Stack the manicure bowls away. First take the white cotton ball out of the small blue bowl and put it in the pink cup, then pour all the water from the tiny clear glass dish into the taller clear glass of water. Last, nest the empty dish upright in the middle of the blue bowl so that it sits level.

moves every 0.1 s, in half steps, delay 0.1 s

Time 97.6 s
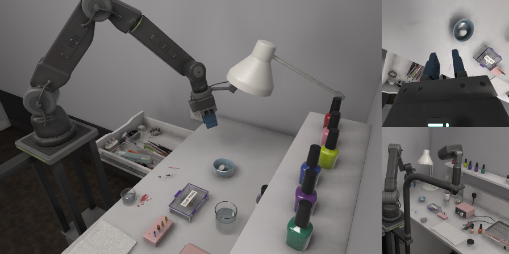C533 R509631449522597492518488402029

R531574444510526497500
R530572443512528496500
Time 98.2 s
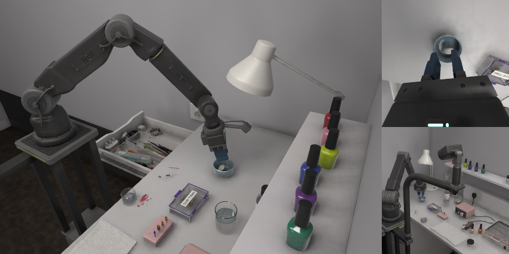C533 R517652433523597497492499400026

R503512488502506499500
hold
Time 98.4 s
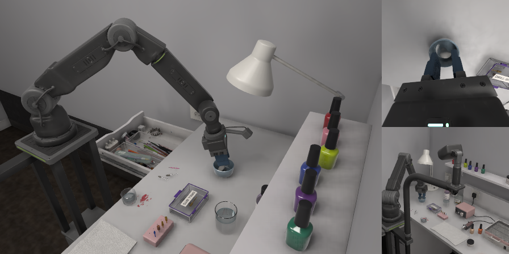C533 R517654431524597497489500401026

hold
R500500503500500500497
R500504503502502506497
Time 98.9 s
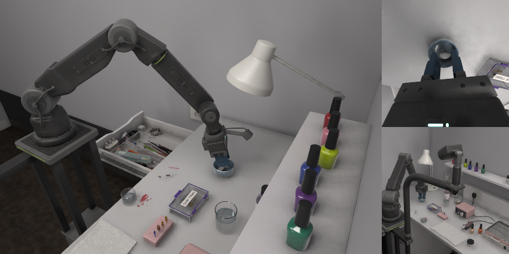C533 R517654431522597498488500401026

R499520506502508523500
R501524504502506516500
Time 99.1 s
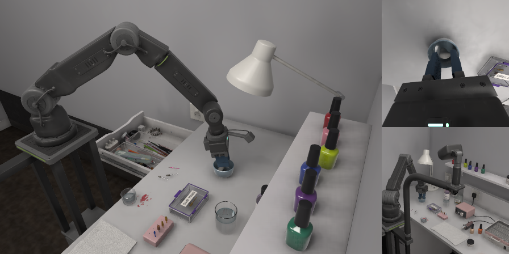C533 R517656432515599498485500401023

R500524503502504509500
R498522501
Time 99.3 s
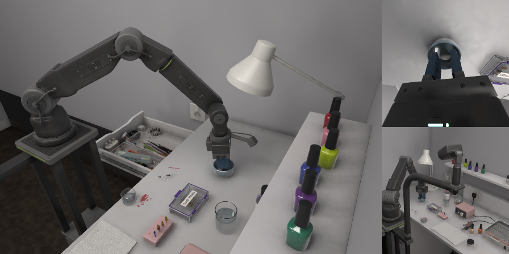C533 R517658432508600498483500401023

R500522500
R502516499
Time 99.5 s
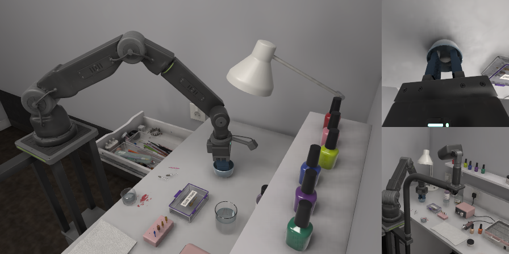C533 R517661432507600499482500402023

R500510500
R500506500
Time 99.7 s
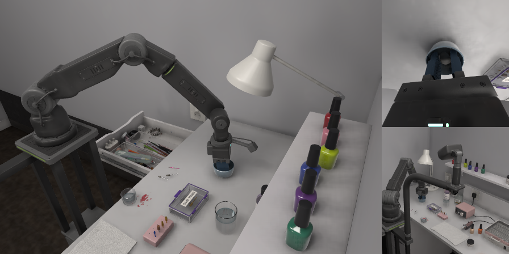C533 R517662432507600499482500402023

hold
hold
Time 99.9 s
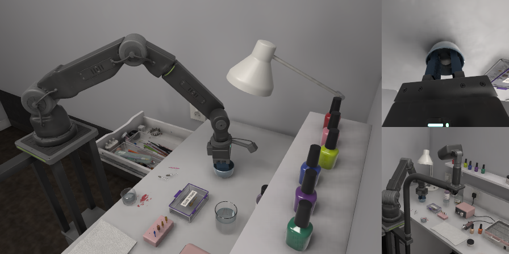C533 R517663432507600499482500402023

R499504498500500500495
hold
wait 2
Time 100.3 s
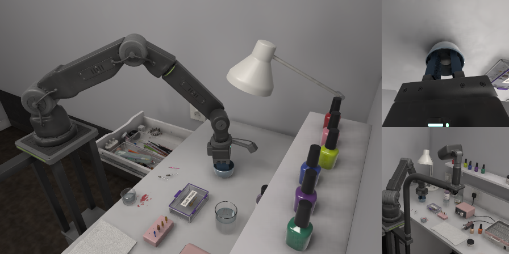C533 R517663432507600499482500402023

hold
R500500500500500500495
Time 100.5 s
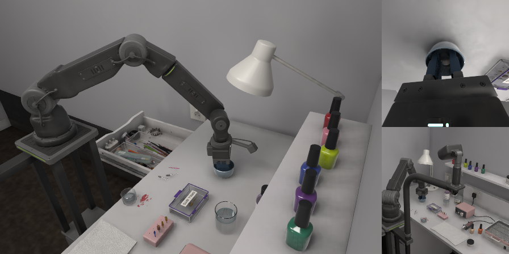C533 R517663432507600499482500402019

hold
R500500500500500500495
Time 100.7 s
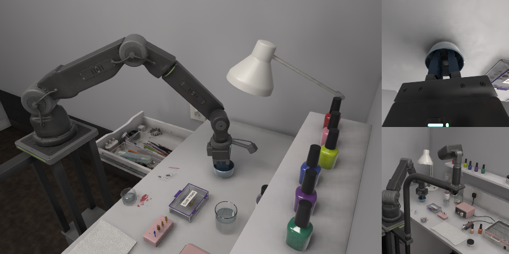C533 R517663432507600499482500402014

hold
R500502500500500500497
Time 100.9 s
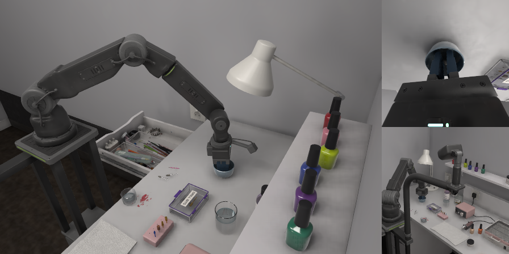C533 R517663432507600499482500402009

hold
R500502500500500500497
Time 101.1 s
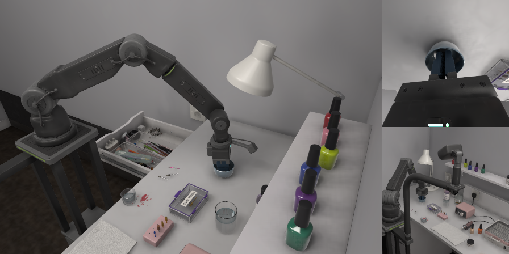C533 R517663432507600499482500402005

hold
hold
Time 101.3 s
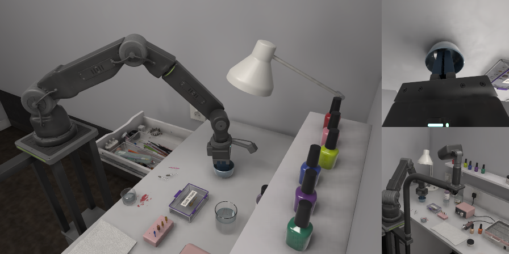C533 R517663432507600499482500402001

hold
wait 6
R500492500
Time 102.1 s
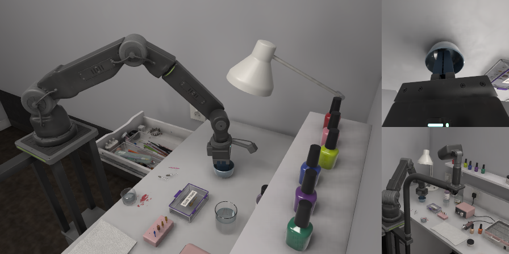C533 R517663432507600499482500402001

R501482502
R503464500
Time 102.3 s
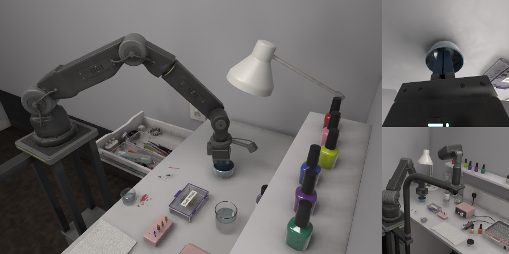C533 R517662432507600499482500402001

R507452500500502497500
R522450499502506489500
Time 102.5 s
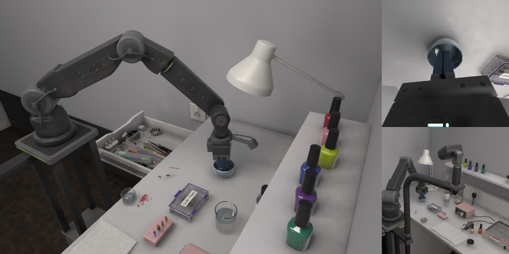C533 R518658432507600499482500402001

R538458497504512479500
R560464493509520468500
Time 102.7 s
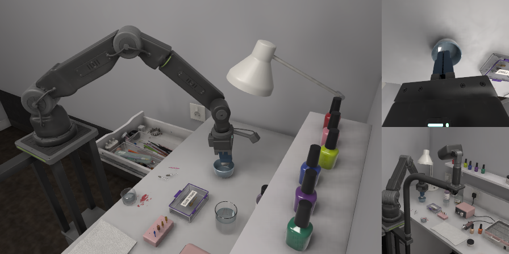C533 R520653432513599499479502402001

R574466489510526460500
R578466487510528457500
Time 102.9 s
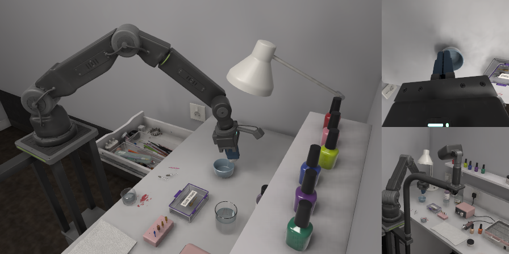C533 R527649431525597501472509405001

R578464487512528456500
R576464485515526456500
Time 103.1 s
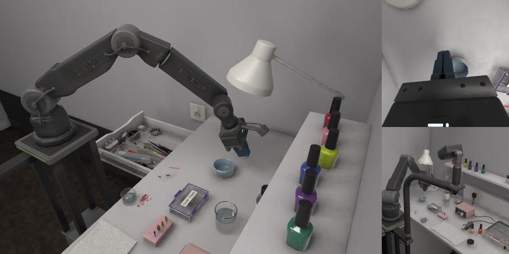C533 R536645430540591501464517408001

R575464484516526455500
R574466482518528457500
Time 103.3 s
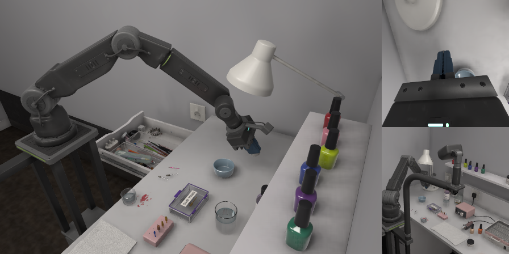C533 R544641428555584502459529414001

R572470483519528458500
R567474482519524458500
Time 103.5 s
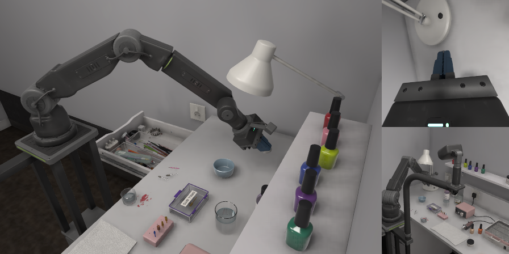C533 R552638426567574501456541421001

R561478482518522461500
R555480474512518466500
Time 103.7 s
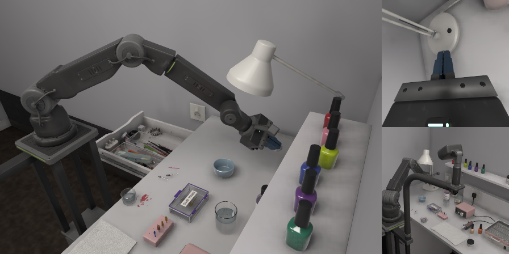C533 R559635424578563499456553428000

R551484464506512471500
R543488450495506476500
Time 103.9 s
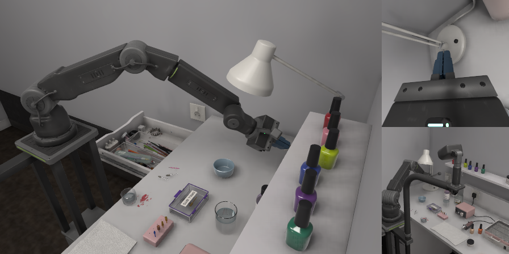C533 R565633421585553496459561433000

R536494441484502485500
R527500430472496493500
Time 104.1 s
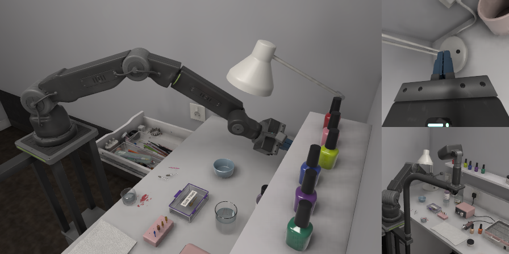C533 R569632415588546493462562431000

R520504420464490502500
R513506418459488506500
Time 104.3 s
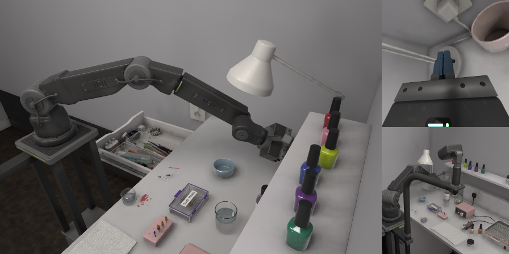C533 R572632407589544490464554424000

R508506421459488508500
R502506429463490510500
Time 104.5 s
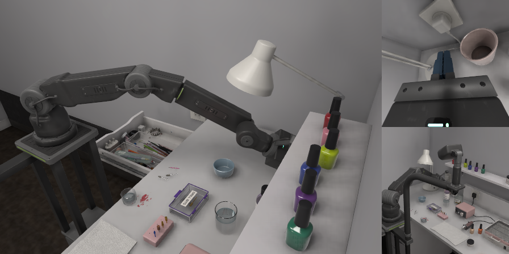C533 R574633399588545487467541415000

R498504434469494508500
R496502448476496505500
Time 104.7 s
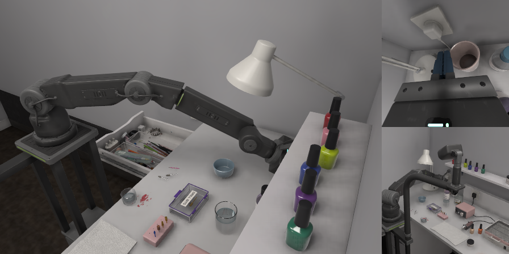C533 R574633391587546484469528409000

R496502465485496504500
R501500484
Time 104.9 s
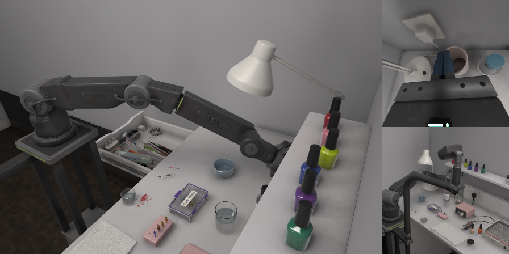C533 R573633386586547482469520407000

R501500494498500501500
hold
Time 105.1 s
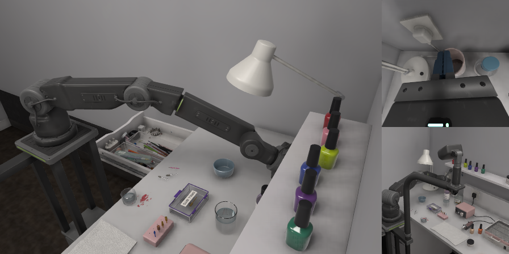C533 R573634385586547481470518407000

hold
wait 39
R503508498
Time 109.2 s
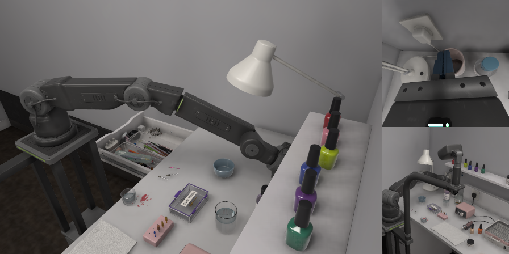C533 R573633385586547481469518407000

R506514498
R508518497
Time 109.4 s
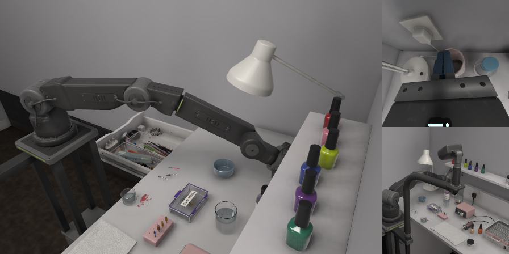C533 R573634385586547481469518407000

R509514498500498500532
R504510499
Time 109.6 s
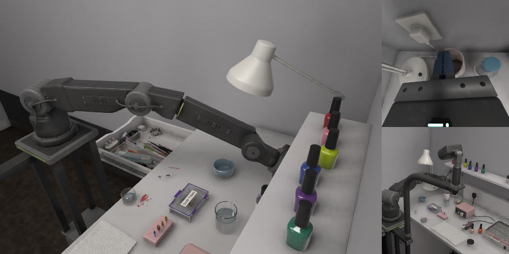C533 R574636385586547480469518407000

hold
hold
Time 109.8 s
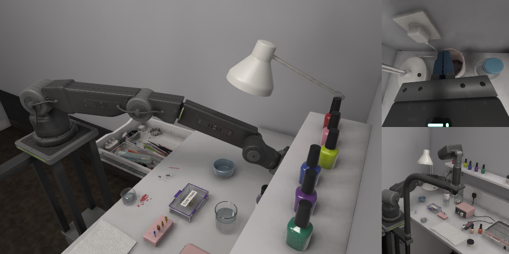C533 R575637385586547481470518406000

hold
hold
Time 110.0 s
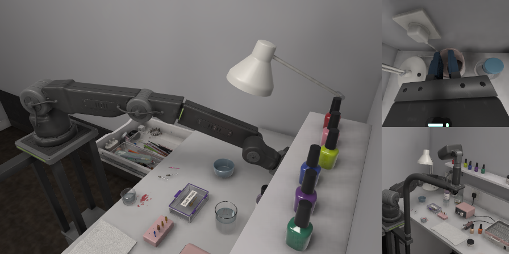C533 R575637385586547481470518406019

hold
hold
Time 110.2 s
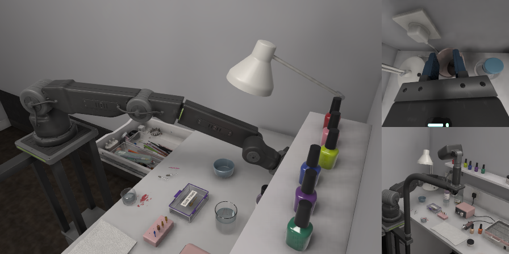C533 R575637385586547481470518406032

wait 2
R494488499502502499500
R485478496506504501500
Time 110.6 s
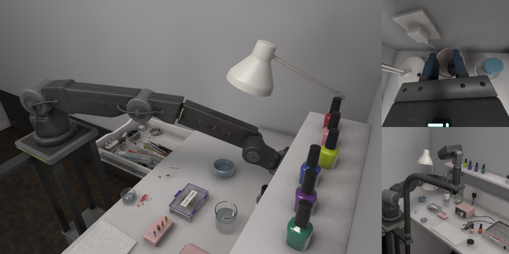C533 R575637385586547481470518406032

R471478482516512505500
R461488464532520509500
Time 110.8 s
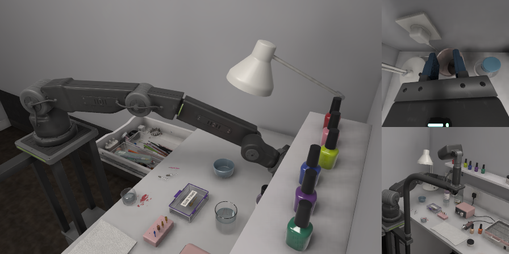C533 R573635384586547481469520407032

R456492458540526510500
R454492459543528510503
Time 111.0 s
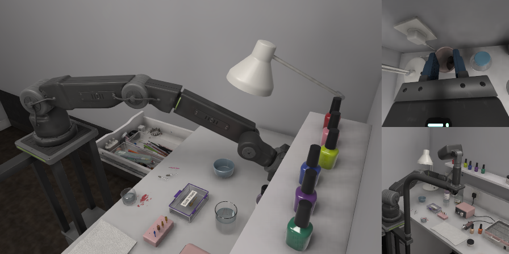C533 R569633381583552480461529412032

R451492462544530512500
R451492464544530512500
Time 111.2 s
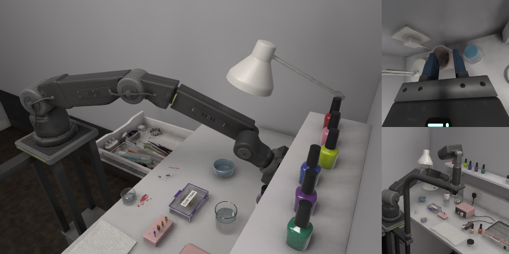C533 R564632376579558481451540422032

R450492470543530510500
R448488474544530509500
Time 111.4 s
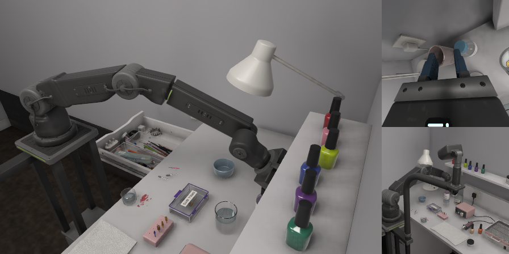C533 R559631373574565482441550436035

R447486480544530509500
R445484484544530509503
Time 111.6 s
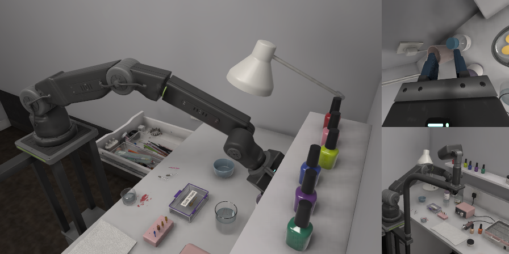C533 R553630370570570485433557452035

R447484490544528509500
R447482492543528508500
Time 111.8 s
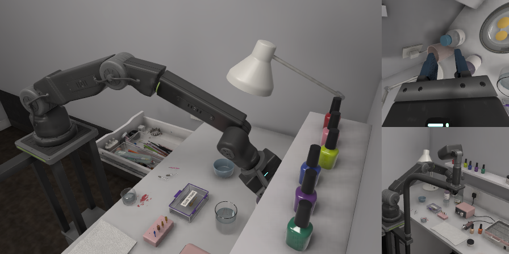C533 R547629368567574489427561470038

R445482496542528509500
R442484499542526509503
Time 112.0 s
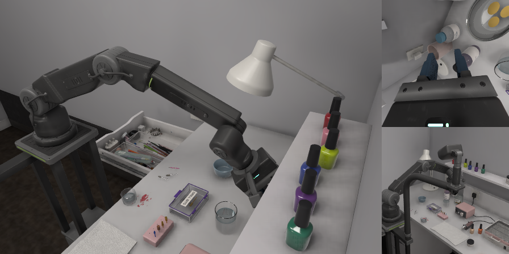C533 R542627367564577495423563488038

R439492506540524510500
R434500509536520511500
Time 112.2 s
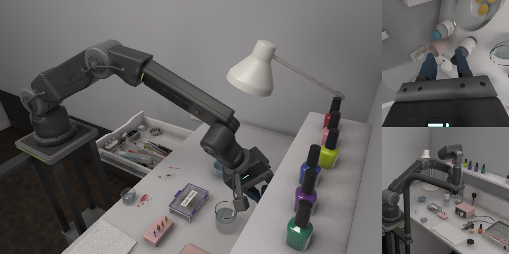C533 R535625367561579500421561506041

R426508515531516512500
R418516521531514512506
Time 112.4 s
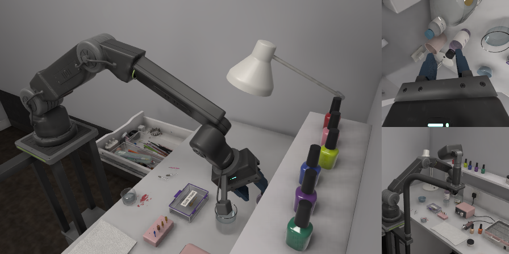C533 R528625368558581507420556520041

R412524526528510511500
R406528531527508512503
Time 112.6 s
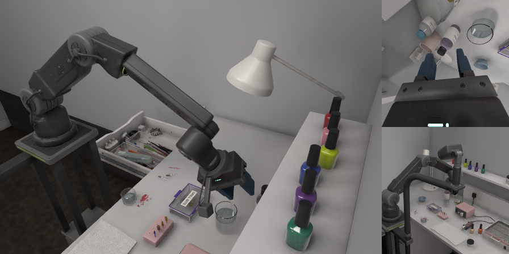C533 R520626370556582513419550531047

R403528538526510511500
R404526542524510509500
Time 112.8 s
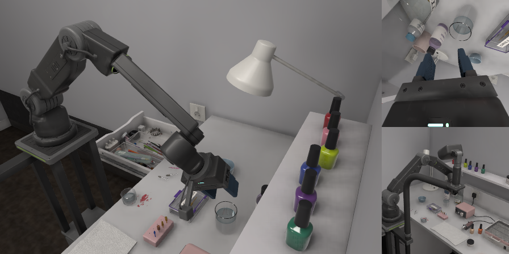C533 R510629374553583519418543539050

R404526539523510510500
R404528539520512510504
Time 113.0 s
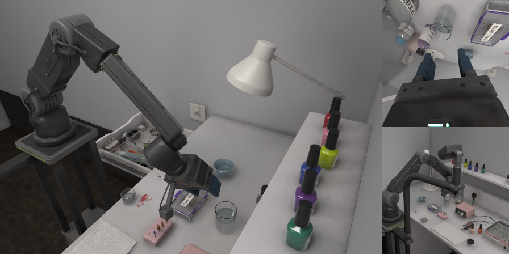C533 R499632378551582525419537546050

R406532538519514508500
R408534534516518508500
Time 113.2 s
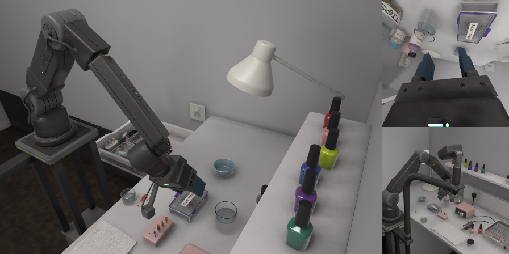C533 R489635382549582529420530552054

R408538531513518510500
R407540530511520512500
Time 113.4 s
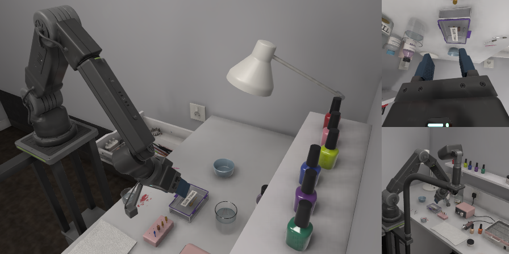C533 R479638386549581531423524559054

R406538531511522512500
R406536535510522513503
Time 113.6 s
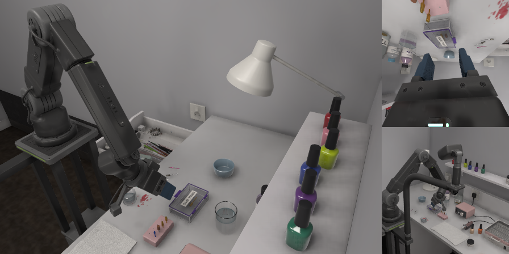C533 R469642389548582530427518566054

R409532539509520516500
R413526540509518516500
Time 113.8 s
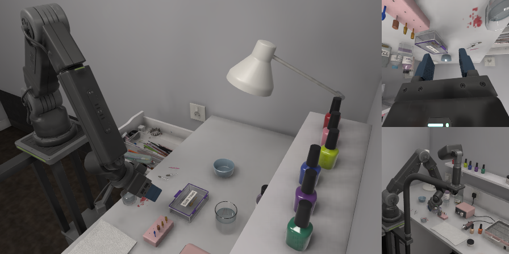C533 R459646393547583529432513573054

R426518538508516514500
R441514532504514512500
